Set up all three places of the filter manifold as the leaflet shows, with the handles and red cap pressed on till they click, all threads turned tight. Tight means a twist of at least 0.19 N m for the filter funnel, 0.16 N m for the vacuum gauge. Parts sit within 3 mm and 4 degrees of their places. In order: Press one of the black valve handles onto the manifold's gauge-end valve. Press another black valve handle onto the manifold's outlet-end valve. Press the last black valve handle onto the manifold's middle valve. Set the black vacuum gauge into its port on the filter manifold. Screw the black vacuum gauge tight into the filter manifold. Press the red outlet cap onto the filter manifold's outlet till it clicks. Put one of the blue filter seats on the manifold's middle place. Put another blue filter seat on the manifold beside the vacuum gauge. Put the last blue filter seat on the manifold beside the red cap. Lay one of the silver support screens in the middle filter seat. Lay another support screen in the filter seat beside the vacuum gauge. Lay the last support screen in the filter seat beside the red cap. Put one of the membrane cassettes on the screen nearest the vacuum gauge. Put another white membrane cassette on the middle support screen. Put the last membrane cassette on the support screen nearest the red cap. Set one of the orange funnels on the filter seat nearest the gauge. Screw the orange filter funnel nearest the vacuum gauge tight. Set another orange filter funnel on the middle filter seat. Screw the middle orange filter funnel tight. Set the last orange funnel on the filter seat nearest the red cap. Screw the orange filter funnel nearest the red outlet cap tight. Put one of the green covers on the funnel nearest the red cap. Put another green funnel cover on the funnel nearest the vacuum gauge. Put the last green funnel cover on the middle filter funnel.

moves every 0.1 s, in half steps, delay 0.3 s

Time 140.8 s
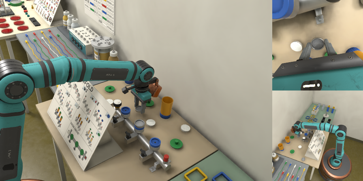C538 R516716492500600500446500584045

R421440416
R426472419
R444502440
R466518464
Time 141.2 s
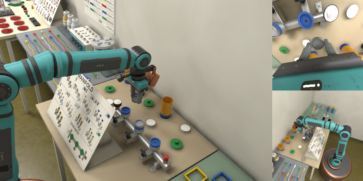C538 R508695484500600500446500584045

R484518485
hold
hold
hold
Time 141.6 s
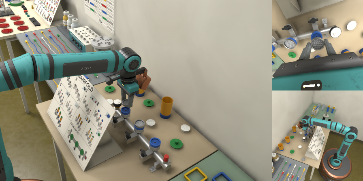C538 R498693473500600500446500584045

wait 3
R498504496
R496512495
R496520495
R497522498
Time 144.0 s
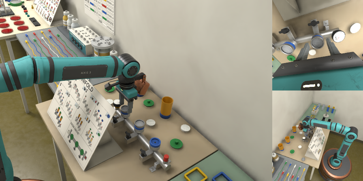C538 R497697473500600500446500584058

R421478621504556489500
R411490626504568487504
R403498626504580484500
R397506622503586482500
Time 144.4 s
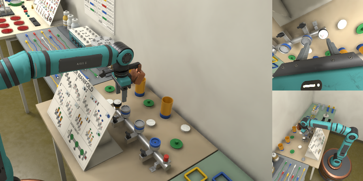C538 R489690488504600501464501593058

R392514618501586482500
R389524613500578484500
R388536608501562490500
R387546603501546494500
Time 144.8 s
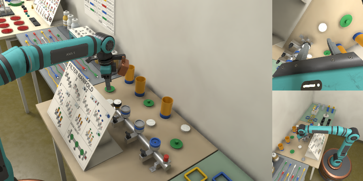C538 R472691509514599497512501599062

R384556596499528498500
R382562582500516500500
R385566552500508500500
R391568519
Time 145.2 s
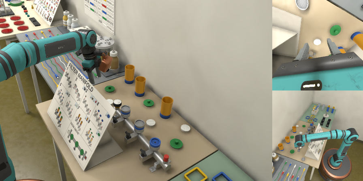C538 R456697525518598492540500592062

R409568482500502500500
R428566460499502498500
R457556459
R479542468
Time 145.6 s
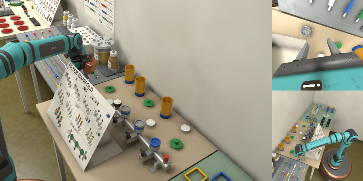C538 R437708534518598491545500589062

R494524483
hold
hold
hold
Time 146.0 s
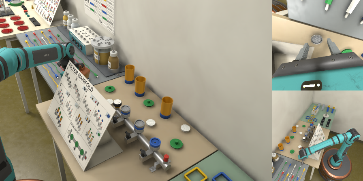C538 R430718528519598491545500589062

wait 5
R501500497
hold
hold
hold
R499508498
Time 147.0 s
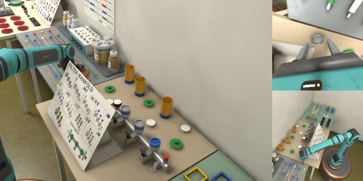C538 R430719528519598490545500589062

R501518497
R501526497
R501526497
R499520498
R499512498
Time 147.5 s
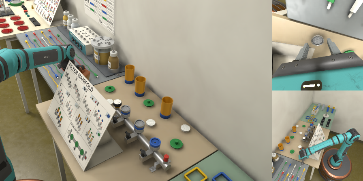C538 R430720527519598490545500589062

hold
R499500498
R499498498500500500480
hold
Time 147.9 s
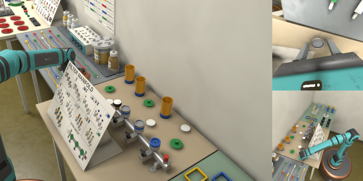C538 R430724527518598490545500589062

hold
hold
hold
hold
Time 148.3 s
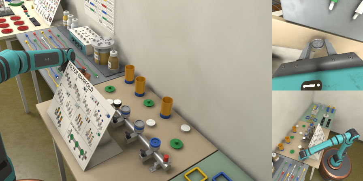C538 R430725527518598490545500589045

R498486501
R501468506
R513440520
R532418531500496500500
R566408532500492500500
R597408519500486500500
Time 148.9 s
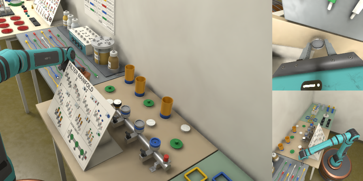C538 R430720529519598490545500589045

R623424487502480499500
R638442454502476499500
R642460425501472497500
R641470408499472498500
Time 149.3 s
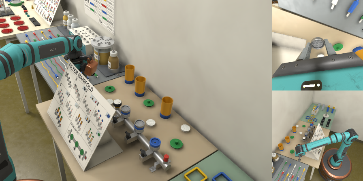C538 R445706532518598492539500592045

R637476398499474498500
R631476392499476498500
R626472385500478498500
R622470381500480498500
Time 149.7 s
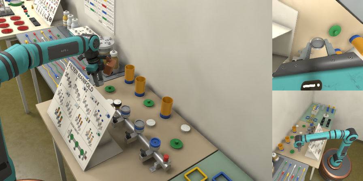C538 R466700521519598495525500597045

R616470374500484498500
R610472369500486498500
R602474363500488498500
R594478356498488498500
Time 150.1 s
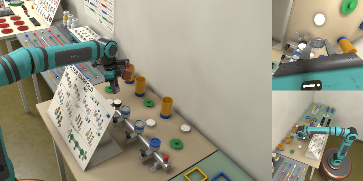C538 R490696500520598498512500599045

R588482350498490498500
R583486348498490498500
R577488344500490498500
R573492341500490498500
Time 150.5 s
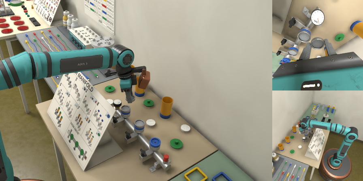C538 R507692476520598499505500600045

R567496339500492498500
R564500340498492498500
R554506353
R545512371498494500500
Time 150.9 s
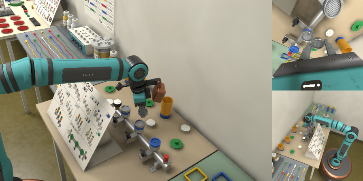C538 R519691453520598501499499600045

R527518403
R515520435
R504514466498498498500
hold
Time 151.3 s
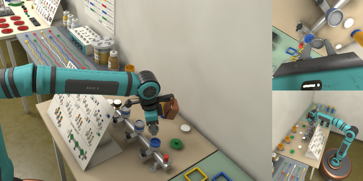C538 R528692430520598502496499600045

hold
hold
R498498498
hold
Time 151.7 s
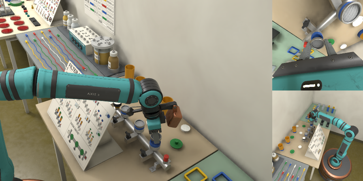C538 R529695424521598501494500600045

hold
R498504498
R498512498
R498518498
R498520498
R498518498
R498514498
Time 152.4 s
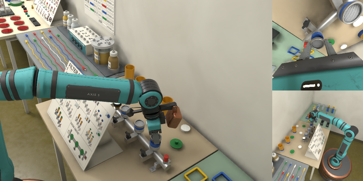C538 R529696424521598501494500600045

R498510500
R498506500
hold
R496500498500500500513
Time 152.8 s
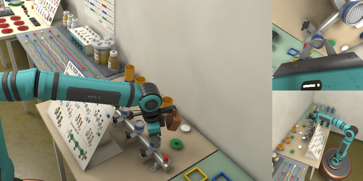C538 R529699424521598501494500600045

hold
hold
hold
hold
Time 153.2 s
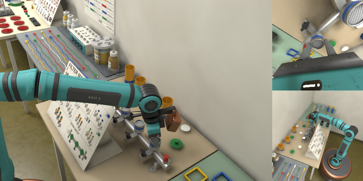C538 R529700424521598501494500600045

hold
R498486498
R498472500
R500452508
R499442522500502500500
R499450546500504500500
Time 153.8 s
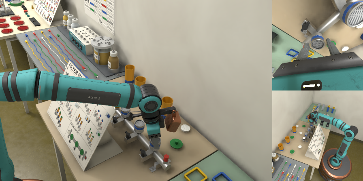C538 R529700424521598501494500600058

R498474572500508500504
R497508602502510506500
R498536620502512510500
R500558630502514516500
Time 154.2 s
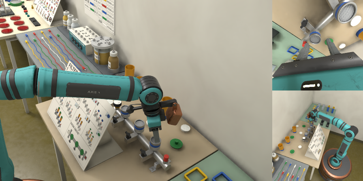C538 R529692427521598501496500600058

R500570632500514520500
R499576628500514522500
R497580622503514522500
R497578604503512518500
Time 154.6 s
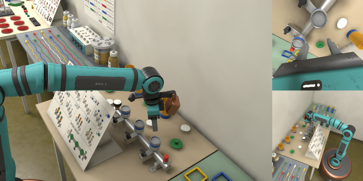C538 R530698449514599499503500600062

R497574583503508514500
R497560553
R497544529
R497522510
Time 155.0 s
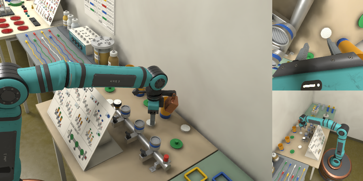C538 R530710467504600499510501599062

hold
hold
hold
hold
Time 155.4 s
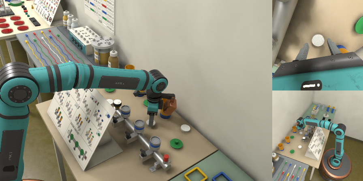C538 R530719474500600500512500599062

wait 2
R498508500
R498516500
R498524500
R498522500
R498516500
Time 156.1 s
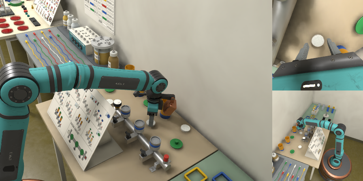C538 R530720474500600500512500599062

R498510498
hold
hold
hold
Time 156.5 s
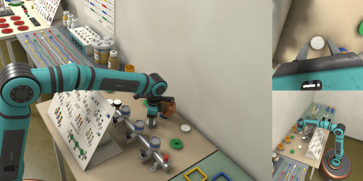C538 R530724474500600500512500599062

R498496500500500500480
hold
hold
hold
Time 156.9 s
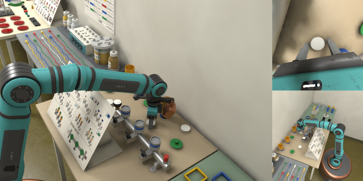C538 R530725474500600500512500599054

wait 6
R498484498
R496470497
R487444490
R476422481500498500500
R454402469500494500500
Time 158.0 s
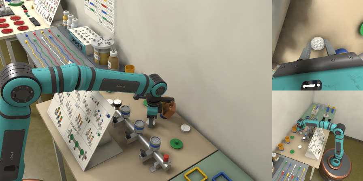C538 R530724475500600500512500599045

R433388462500490500500
R414384465500486500500
R401386475500482500500
R395398493500482500500
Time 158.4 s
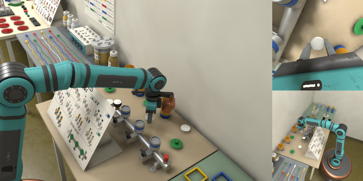C538 R526713472500600500511500599045

R398416508500482500500
R414450521
R434482523500490502500
R457510519
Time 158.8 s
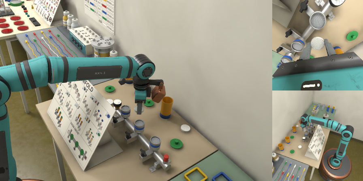C538 R509693468501600500500500600045

R476522511
R490518503
hold
hold
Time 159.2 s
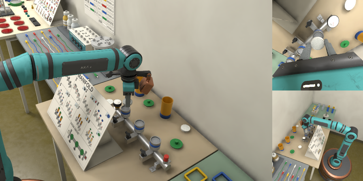C538 R499689471500600500495500600045

hold
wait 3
R496506498
R496514498
R496520498
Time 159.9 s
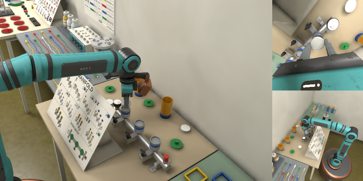C538 R498692472500600500495500600045

R498522498
R498520498
R498516500
R498510500
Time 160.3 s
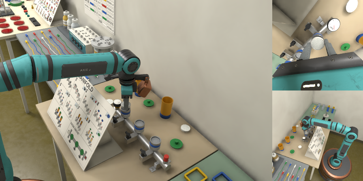C538 R498695472500600500495500600045

R498506500
R498504498
R498500498500500500513
hold
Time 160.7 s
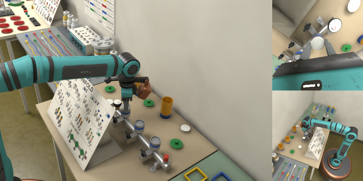C538 R498698472500600500495500600045

hold
hold
hold
hold
